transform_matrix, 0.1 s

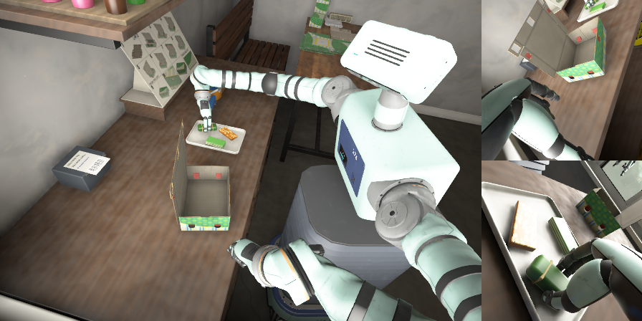R 551 -375 19, 0 2 -100, -14 99 2, 27, tips 13 19 104, 18 59 105, 3 59 105. L 425 278 168, 0 0 -100, -70 71 0, 60, tips 13 10 103, 13 -89 104, 5 -36 62. Base. Camera 485 507 725, -7 -70 -71, -100 2 8
right matrix: -0.990 -0.142 -0.004 0.551 -0.142 0.990 0.017 -0.375 0.001 0.017 -1.000 0.019; gripper: 0.027; thumb: 0.013 0.019 0.104; index: 0.018 0.059 0.105; middle: 0.003 0.059 0.105
left matrix: -0.709 -0.705 -0.004 0.425 -0.705 0.709 -0.002 0.278 0.004 0.001 -1.000 0.168; gripper: 0.060; thumb: 0.013 0.010 0.103; index: 0.013 -0.089 0.104; middle: 0.005 -0.036 0.062
base: 0.000 0.000 0.000

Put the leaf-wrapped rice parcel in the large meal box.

right matrix: -0.990 -0.142 -0.004 0.552 -0.142 0.990 0.017 -0.375 0.001 0.018 -1.000 0.020; gripper: 0.012; thumb: 0.014 0.034 0.100; index: 0.017 0.048 0.103; middle: 0.003 0.054 0.104
left matrix: -0.709 -0.705 -0.004 0.424 -0.705 0.709 -0.002 0.277 0.004 0.002 -1.000 0.168; gripper: 0.061; thumb: 0.014 0.011 0.103
